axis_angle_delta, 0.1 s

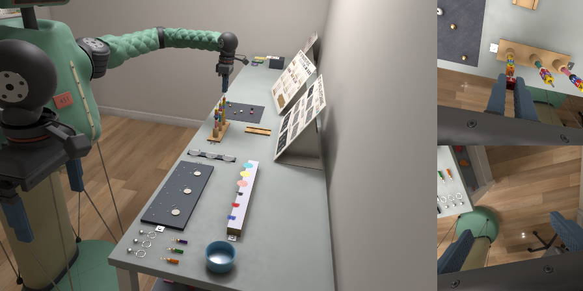R 508 -538 1191, 0 0 -100, 0 -100 0, 110. L 563 518 1048, 0 -1 -100, -1 -100 1, 12. Base. Camera 834 -859 1526, -18 86 -48, 97 23 4

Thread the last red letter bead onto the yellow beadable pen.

right position: 0.0 0.0 0.0
left position: 0.0 0.0 -0.5; gripper: 0.8
base: 0.0 0.0 0.0
